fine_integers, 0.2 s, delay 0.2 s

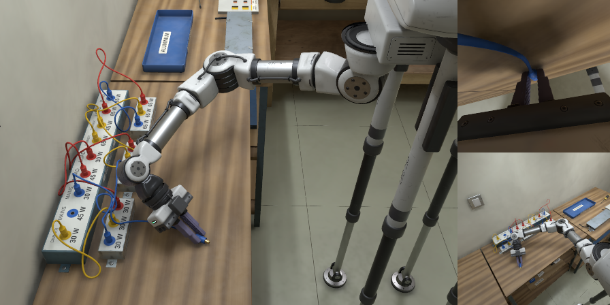R 628 252 836, -67 31 -68, -42 -91 1, 14. Base. Camera 516 976 1804, 3 -73 -69, -100 -4 -1
62784,25208,83567,-26636,5978,11740,1353,0,0,0

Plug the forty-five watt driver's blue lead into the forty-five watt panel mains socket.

66471,26195,91309,-27764,6324,9874,0,0,2,0
